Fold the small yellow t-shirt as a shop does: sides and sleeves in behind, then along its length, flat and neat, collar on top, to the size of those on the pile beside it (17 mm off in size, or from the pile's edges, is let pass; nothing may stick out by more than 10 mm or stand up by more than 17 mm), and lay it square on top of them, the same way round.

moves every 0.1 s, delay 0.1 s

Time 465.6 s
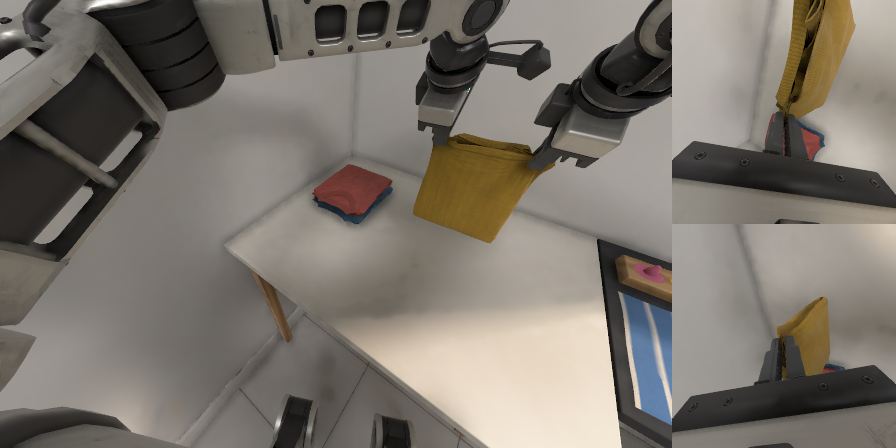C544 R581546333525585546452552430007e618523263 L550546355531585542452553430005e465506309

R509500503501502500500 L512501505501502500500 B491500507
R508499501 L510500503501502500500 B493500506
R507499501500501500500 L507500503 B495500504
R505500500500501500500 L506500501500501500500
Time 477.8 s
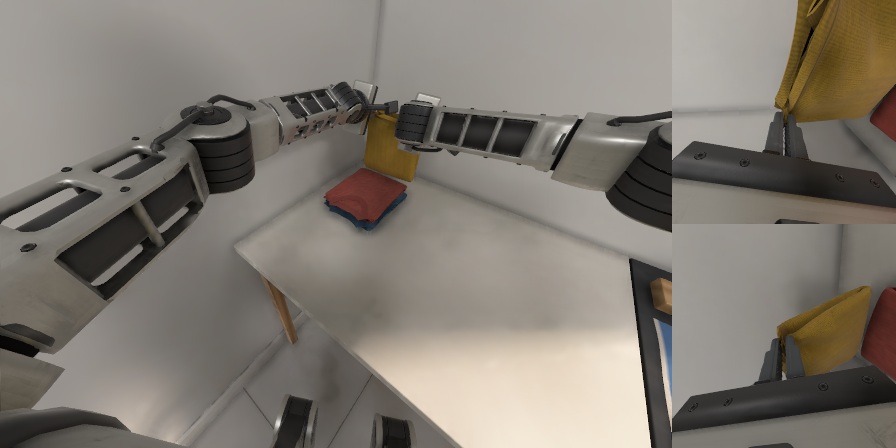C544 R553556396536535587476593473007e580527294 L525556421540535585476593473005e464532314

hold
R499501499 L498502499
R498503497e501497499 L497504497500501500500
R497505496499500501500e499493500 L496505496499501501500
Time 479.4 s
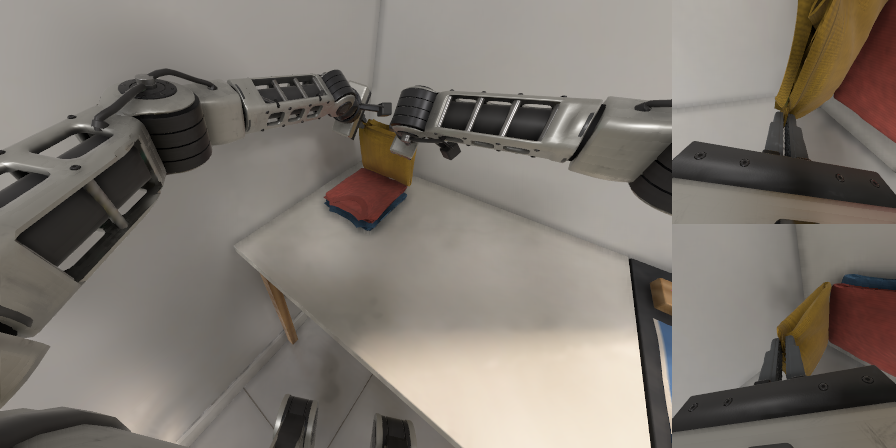C544 R545560386527555579462582457007e582524293 L517561411532555577462582457005e450525316

R494504492495499504500 L494504492495500504500
R494504493496499504500 L494504492495500504500
R495505493496500504500 L494504493495499504500
R494505493495500504500 L495505493495499504500e500494499
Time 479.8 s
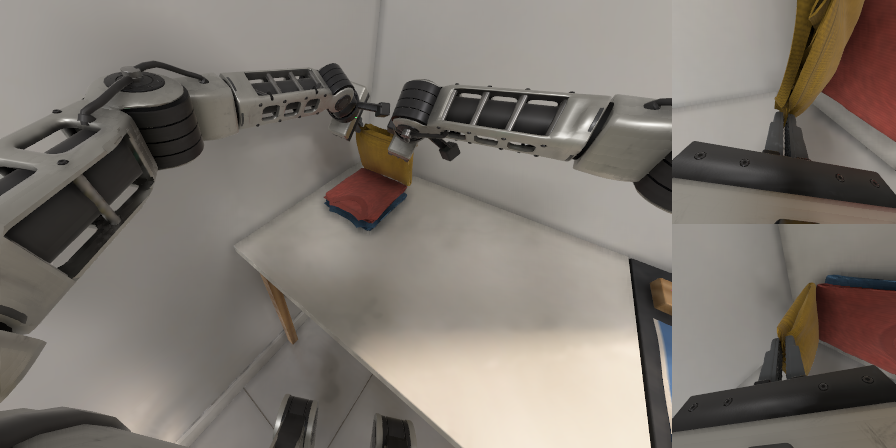C544 R543562383523561576458576451007e583524293 L515562408529562573458577451005e448524316

R494505493495500504500 L495505494496500504500
R495504494496500503500 L495504494496500504500
R496504495497500503500 L495505495496500503500
R497504496497500503500 L496504496497500503500
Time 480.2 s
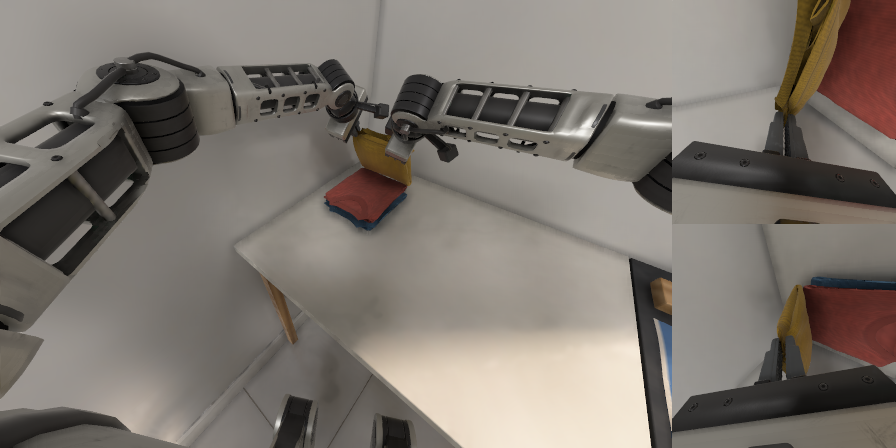C544 R541564381520567572454571447007e583524293 L513564405525568569455571447005e448522316

R498504496497500502500 L497504496497500503500
hold
hold
L499500500
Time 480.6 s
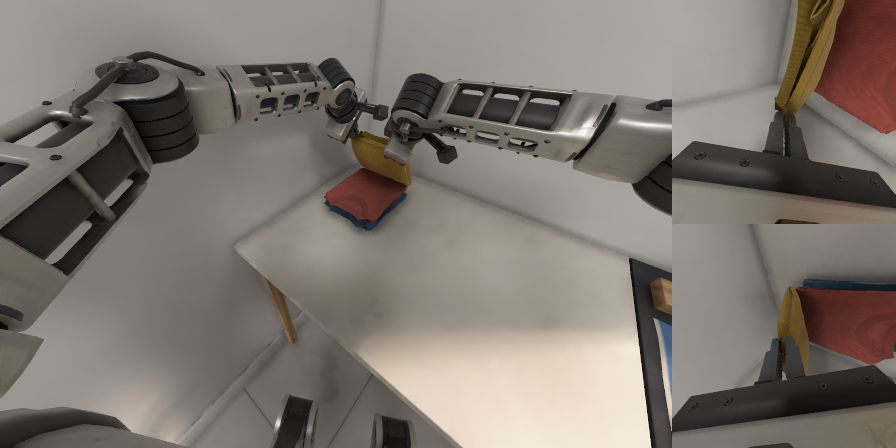C544 R540565380519569570453569445007e583524293 L512565404524570567453569445005e448522316

hold
hold
L500500500
hold
R499500500
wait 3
R498502497499500502500 L498502497499500501500
R496504494497499503500 L496505495497499503500
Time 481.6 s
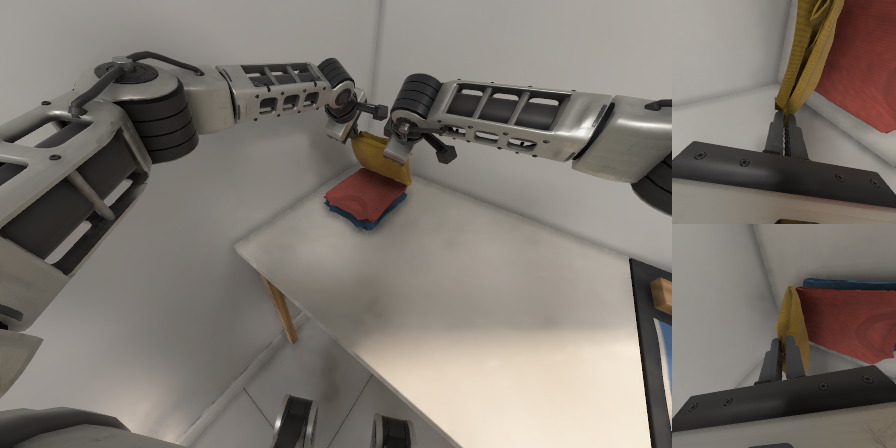C544 R540565380519569570453569445007e583525293 L512565404524570567453569445005e447522316

R495506493496499503500 L494506493496499504500
R494507492496500504500 L494507492496500504500
R493508491496500504500 L492508491495500504500
R493509491495500504500 L492509490495500504500
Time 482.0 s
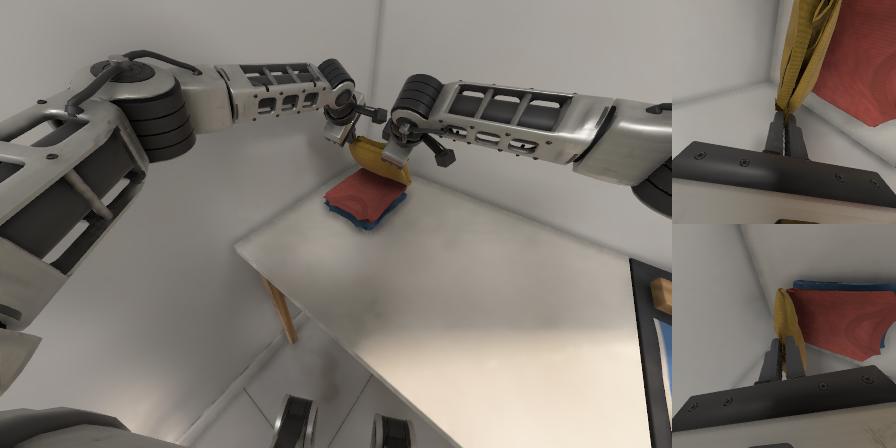C544 R538568377515573566450563441007e584526293 L509568401520575563450563441005e446522316

R493511491495500504500 L493510490495500504500
R493512491495499504500 L492512491496499504500
R493512491496499503500 L492513491496499503500
R493512491497500503500 L493513491496499503500
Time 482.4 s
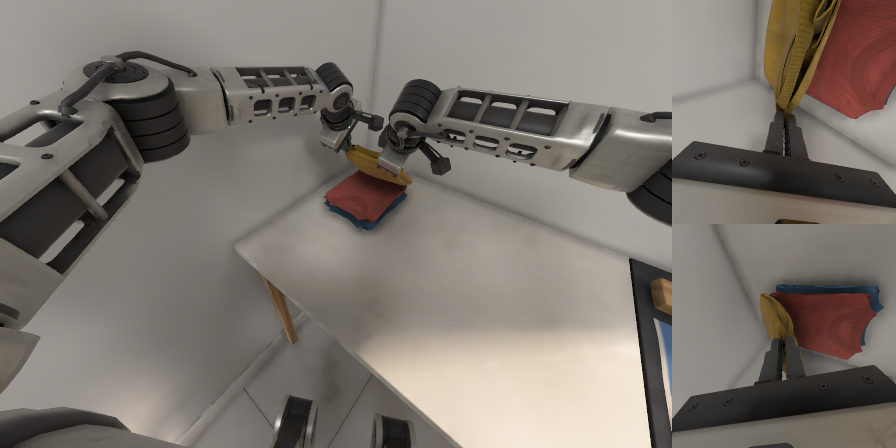C544 R535572373510579561447556436007e584528293 L506572397515580559447556437005e444522316

R493513491497500503500 L493513491496500503500
R494513492497500503500 L493513491497500503500
R495513493497499502500 L494513492497500502500
R495513493498499502500 L494513493498499502500e497500500
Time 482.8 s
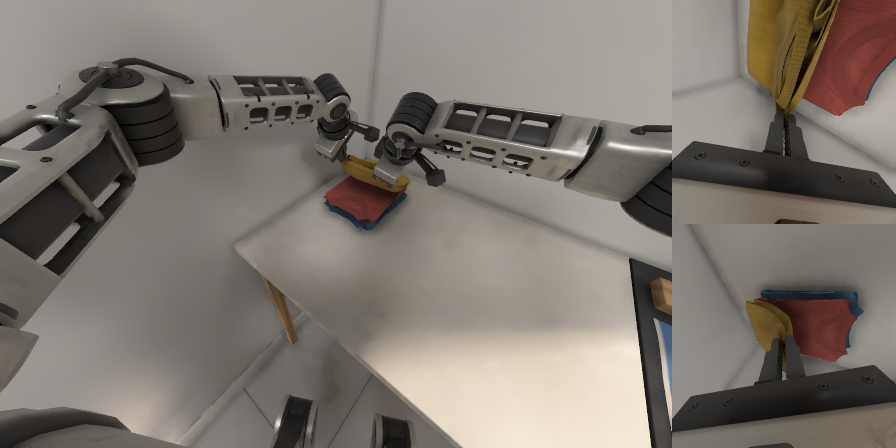C544 R532578369507581558445551434007e585531293 L503578393512583555445551434005e442524316

R496513494498500502500 L495513494498499502500
R496511494498500501500 L496511494
R496510495 L496510495499500501500
R497508496 L497508496
